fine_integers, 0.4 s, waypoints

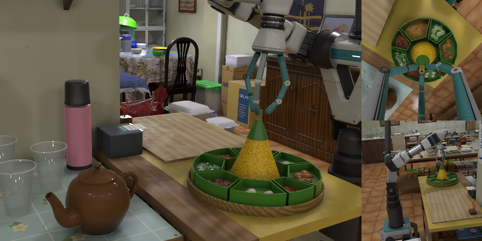R 558 89 212, 10 1 -99, -4 100 0, 28, tips 0 -20 199, 18 10 199, -18 10 199. Base. Camera 1340 880 463, -54 -80 -25, -83 56 3
55794,8888,21178,-551,30370,93,2789,0,-2003,19892,1797,1035,19927,-1759,1006,19920,0,0,0

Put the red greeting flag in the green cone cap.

44278,1772,30501,-3058,29897,155,2750,0,-2010,19889,1739,1095,19921,-1714,1054,19912,1,1,0
